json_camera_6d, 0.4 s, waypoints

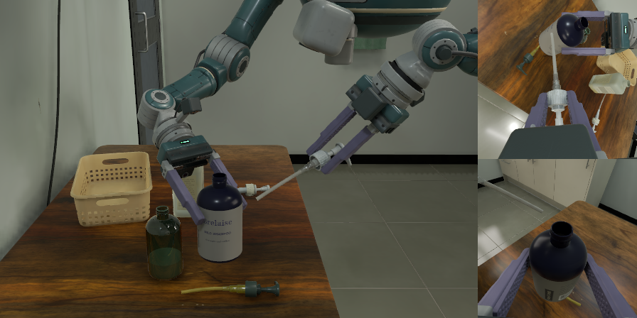R -31 78 732, 51 73 -45, -79 21 -57, 70. L 130 -2 728, -60 66 46, -55 -75 36, 26. Camera 482, 0 -94 -35
{"right": {"position": [-0.031, 0.078, 0.732], "rotation": [0.326, -0.649, -0.687, -0.794, 0.205, -0.572], "gripper": 0.070}, "left": {"position": [0.130, -0.002, 0.728], "rotation": [-0.583, 0.040, -0.812, -0.552, -0.752, 0.359], "gripper": 0.026}}

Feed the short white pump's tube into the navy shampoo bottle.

{"right": {"position": [-0.031, 0.078, 0.732], "rotation": [0.327, -0.649, -0.687, -0.794, 0.206, -0.572], "gripper": 0.060}, "left": {"position": [0.074, -0.072, 0.684], "rotation": [-0.232, 0.595, -0.769, -0.799, -0.568, -0.198], "gripper": 0.000}}
